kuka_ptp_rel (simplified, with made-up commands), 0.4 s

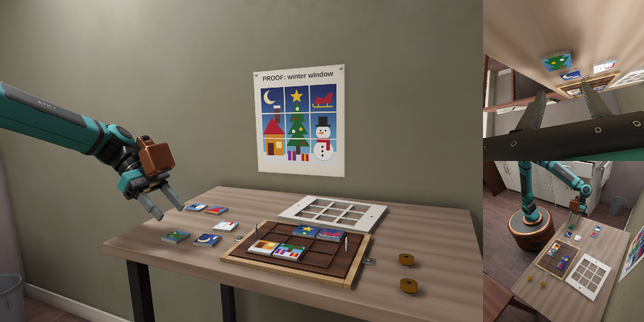R joints 6 12 103 -52 77 113, 717 -238 68, -13 -75 -64, 98 -18 0, 57. Camera 93 -699 326, 90 39 -20, 39 -92 -6

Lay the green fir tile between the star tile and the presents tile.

PTP_REL {A1 -0.44, A2 0.49, A3 0.90, A4 -0.13, A5 -0.57, A6 1.38}
